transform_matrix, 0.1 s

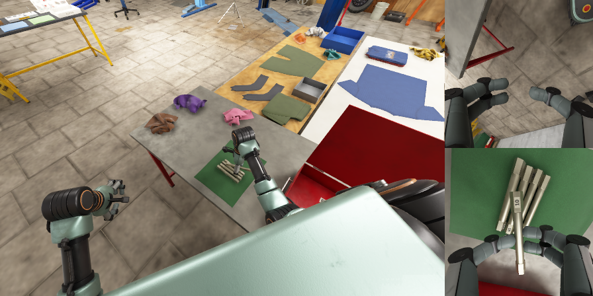R 461 -234 937, 0 0 -100, 79 -62 0, 10, tips 0 -14 129, 12 13 131, -12 13 130. L 441 267 1042, 37 0 -93, -87 34 -35, 27, tips 0 23 130, 12 -22 131, -12 -22 131. Base. Head -20 54. Camera 121 -25 1648, 54 -20 -81, -34 -94 0
right matrix: 0.619 0.786 -0.003 0.461 0.786 -0.619 -0.002 -0.234 -0.004 -0.001 -1.000 0.937; gripper: 0.010; thumb: 0.000 -0.014 0.129; index: 0.012 0.013 0.131; middle: -0.012 0.013 0.130
left matrix: -0.320 -0.871 0.374 0.441 -0.939 0.344 -0.003 0.267 -0.125 -0.352 -0.928 1.042; gripper: 0.027; thumb: 0.000 0.023 0.130; index: 0.012 -0.022 0.131; middle: -0.012 -0.022 0.131
base: 0.000 0.000 0.000
head: -0.352 0.950

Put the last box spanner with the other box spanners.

right matrix: 0.723 0.691 0.001 0.472 0.691 -0.723 -0.005 -0.223 -0.003 0.004 -1.000 0.930; gripper: 0.000; thumb: 0.000 -0.010 0.128; index: 0.012 0.010 0.130; middle: -0.012 0.011 0.129
left matrix: -0.320 -0.871 0.373 0.441 -0.939 0.344 -0.004 0.267 -0.125 -0.351 -0.928 1.042; gripper: 0.028
head: -0.354 0.949
